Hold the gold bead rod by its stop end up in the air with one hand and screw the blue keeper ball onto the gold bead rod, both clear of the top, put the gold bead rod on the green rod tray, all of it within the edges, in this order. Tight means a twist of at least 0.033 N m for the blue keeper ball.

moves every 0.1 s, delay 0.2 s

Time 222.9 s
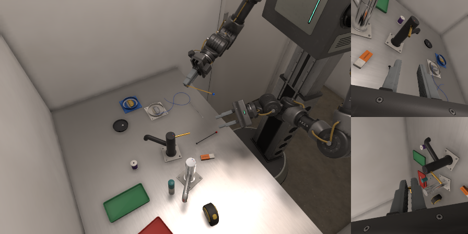C551 R513661432438544435531590531008e570672533 L545696407411543485463451579030e637663363

L494510502507491495500
hold
R501499499
hold
L500500500
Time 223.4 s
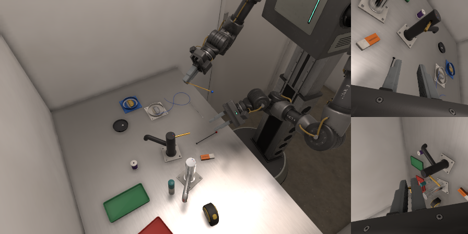C551 R513661434437546437534589532008e570672533 L543701408418552478448446566030e633666370

B500500501
B502500508
B505500522
R500500499 B509500540
L500500498 B512501556
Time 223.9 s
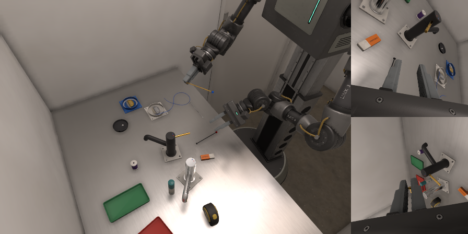C551 R513660432438546437533589532008e569672532 L543701407418552477448446566030e634666370

R500500497 B514501568
R500500497 L501501498 B516501576
L501500499 B517501579
R501500500 B517501580
B516501576
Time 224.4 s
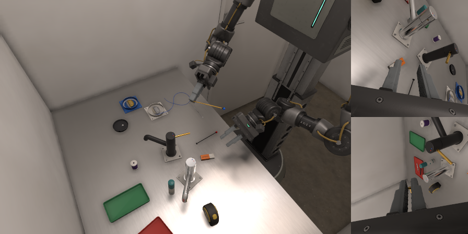C551 R521660399454546424525589539008e552671508 L556701381425552459434446552030e653666366

B514501569
B512501556
R500499501 B509501540
R500499502 L500499502 B505501522
R499499503 L499500502 B505501508
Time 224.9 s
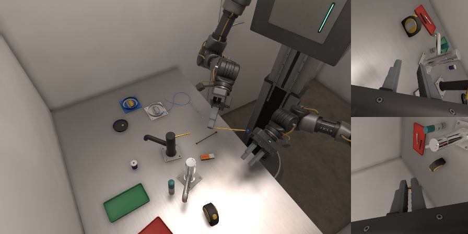C551 R535661371471547416517588544008e543671485 L573701361435552445425446537030e671666367

R499500504 L498500503 B514501503
R498500502 B528501507
B541501515
L497504494501500499500 B552502520
R498503494501500500500 B560502522
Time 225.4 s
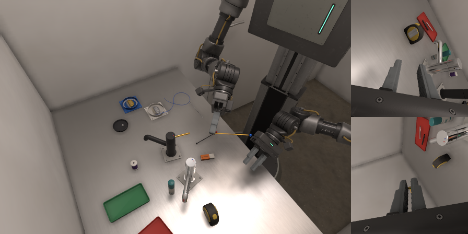C551 R532660366473546415515589543008e539672480 L571700356436552443424446536030e669666364

R501501497 L501500498 B565502522
B567502522
B566502522
R499500500 B560502520
B553502517
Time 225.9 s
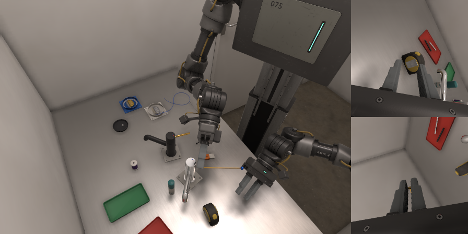C551 R519661329480547414512588545008e514671443 L558701323442553438421446529030e655666339

L501500501 B542501513
R502498503 L501499502 B529501507
B515501503
hold
hold
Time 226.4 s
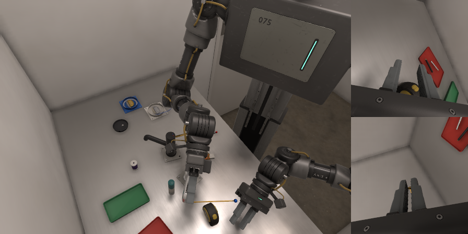C551 R512661309484547413510588546008e504671425 L552702305445553436419446525030e649666327

hold
hold
hold
R494503500502499501500 B500500500
R489506503505499503500
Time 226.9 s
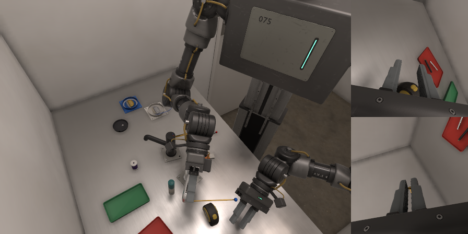C551 R512661310484547413510588546008e503671424 L552701306444553436420446526030e648666326

R478513505510497505500
R468518506514496507500
R458525507518495508500
R455528509520494509500
R453531510522493509500
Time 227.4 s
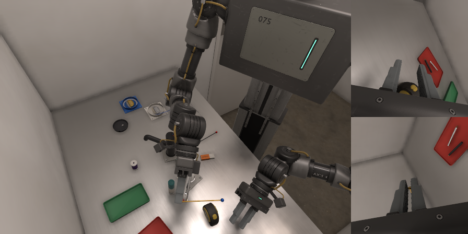C551 R500667312483559421500580560008e510673421 L552701306445553435420446526030e648666326

R450531512523492510500
R448531512523491509500
R446530512523490508500
R446530512524489507500
R447528512524489507500
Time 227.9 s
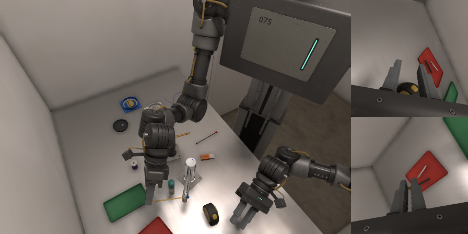C551 R479681317482580442482555582008e518669406 L552701306444553436420446525030e648666326

R447529512524488506500e447476491
R448528512523488505500
R451526511521489503500
R455522510518490502500
R467516508514492501500
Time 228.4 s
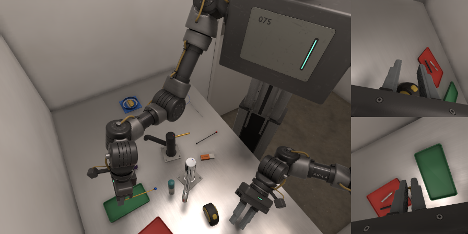C551 R451697324483596478459514590008e490654399 L552701306445553436420446525030e648666326

R478511506509495501500
R489505503505497501500
hold
hold
R500500501
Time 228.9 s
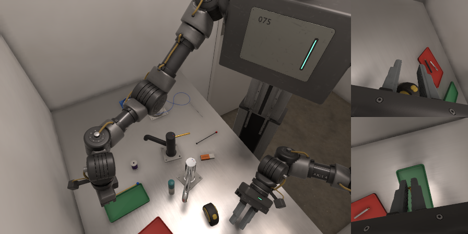C551 R440702326483598491451500587008e480644396 L552701306445553436420446525030e648666326

hold
R500503500
R500512499
R500525499
R499540499
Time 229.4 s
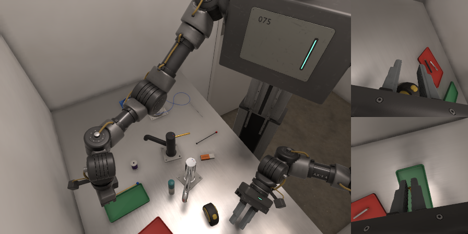C551 R440703326483598491451500587008e479644396 L552701306445553436420446526030e648666326

R499548499
R499546499499499500500
R499538499
R500525500
R500514500
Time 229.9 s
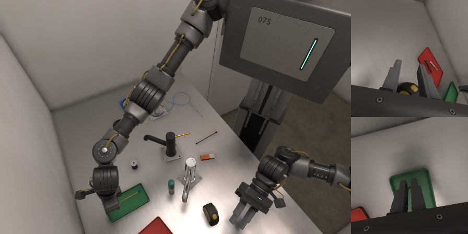C551 R440722326484598491451500587008e479643395 L552701306445553436420446525030e648666326

R500506500
R500504500
hold
hold
hold
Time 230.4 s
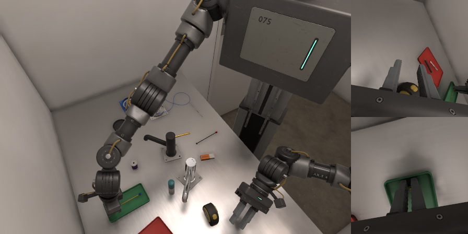C551 R440728326483598490451500587008e480641391 L552701306444553436420446526030e648666326

R501501500
R501500500500500500512
hold
hold
hold
hold
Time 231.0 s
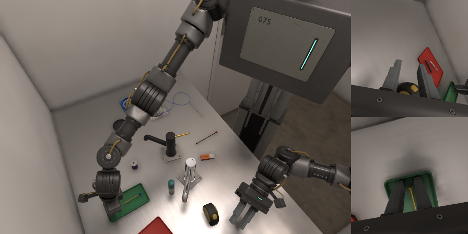C551 R440728326483598490451500587020e480641392 L552701306445553436420446526030e648666326

R500496500
R500491500500500500525
R501482500499500501500
R502473502496500503500
R503463506492500506500
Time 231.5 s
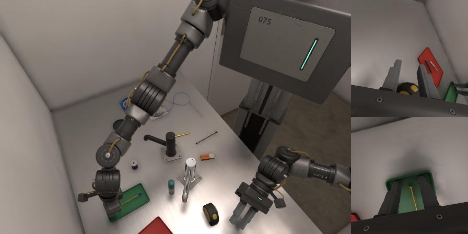C551 R440726326483598490451500587041e480642393 L552701306445553436420446525030e648666326

R505456509489500508500
R507452511486500510500
R507453510486500510500e509527539
R506463509489500508500
R504474505492500506500
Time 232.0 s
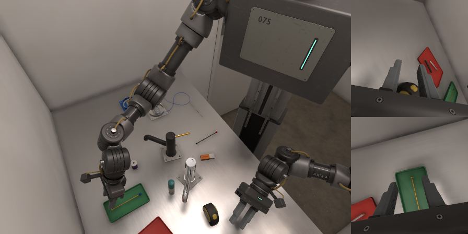C551 R442706329471592474450508586045e480654410 L552701306444553436420446526030e648666326

R502487502
hold
hold
hold
hold
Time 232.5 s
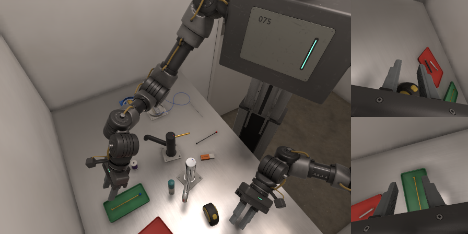C551 R444697331465587466449513585045e482659419 L552701306445553436420446526030e648666326

hold
hold
hold
hold
hold
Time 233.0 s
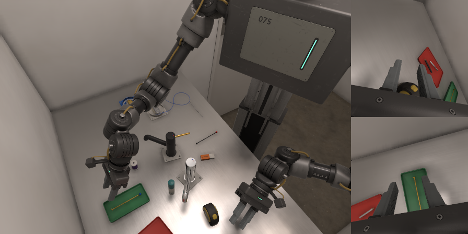C551 R444697331465587466449513585045e482659418 L552701306444553436420446526030e648666326

hold
hold
hold
hold
hold
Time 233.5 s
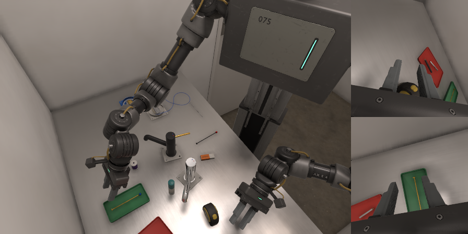C551 R444697331465587466449513585045e482659418 L552701306445553436420446526030e648666326

done
